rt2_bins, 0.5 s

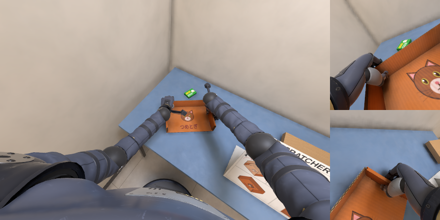R 621 -164 20, 7 25 -97, 29 -93 -22, 4, tips 15 38 123, 17 56 124, 4 57 124, -13 57 120, -28 56 109. L 627 75 26, 33 -10 -94, -94 -12 -32, 0, tips 17 -48 119, 20 -59 124, 5 -57 123, -12 -56 121, -27 -58 109. Base. Head 12 57. Camera 117 14 770, 53 11 -84, 21 -98 0

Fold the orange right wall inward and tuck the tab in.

0 127 129 130 110 68 125 255 125 110 140 128 139 134 127 132 130 128 130 129 128 128 128 128 128 134 127 130 130 251 132 144 135 128 105 138 128 115 133 128 123 129 128 124 128 128 128 128 128 128
